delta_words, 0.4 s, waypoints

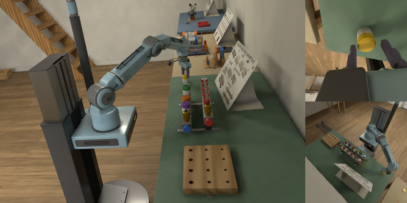R 130 710 1833, -1 100 0, 39 1 -92, 54. Base. Camera 1591, -5 44 90, 99 11 0

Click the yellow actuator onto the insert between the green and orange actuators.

R right 1 down 36 near 2 B500500500
